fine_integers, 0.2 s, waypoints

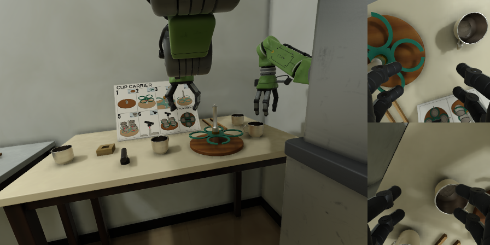R 435 -224 910, 0 1 -100, -52 86 1, 72, tips 18 -44 147, 18 44 147, -18 43 147, -18 -43 147. L 448 138 965, -1 0 -100, 41 91 -1, 72, tips 19 44 146, 18 -44 147, -18 -44 147, -18 43 147. Base. Camera -211 277 1080, 95 -19 -26, -22 -97 -8
43459,-22383,90982,-8429,30257,103,7166,1842,-4399,14662,1842,4367,14672,-1842,4344,14696,-1842,-4347,14684,44806,13778,96545,-6501,-30690,94,7190,1893,4395,14627,1842,-4395,14670,-1842,-4368,14656,-1842,4337,14695,0,0,0

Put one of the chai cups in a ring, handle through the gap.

43475,-22392,90977,-8427,30258,101,7227,1842,-4423,14662,1842,4360,14649,-1842,4381,14697,-1842,-4383,14685,44958,15485,95886,22,-31374,104,7211,1892,4377,14627,1842,-4429,14670,-1842,-4345,14659,-1842,4370,14696,0,17,0
